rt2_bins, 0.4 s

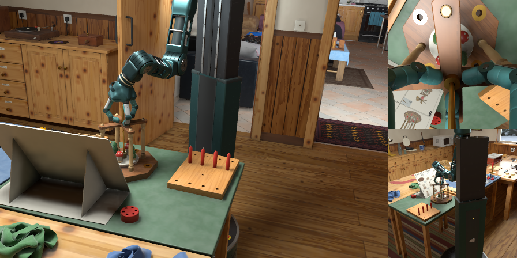R 449 102 964, -1 0 -100, -69 73 1, 27, tips 0 -22 137, 19 11 136, -19 11 136. Base. Camera 1148 1248 1502, -62 -68 -38, -75 66 5

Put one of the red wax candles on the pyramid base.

0 128 128 136 128 128 128 207 128 128 128 128 128 128 128 128 128 128 128 128
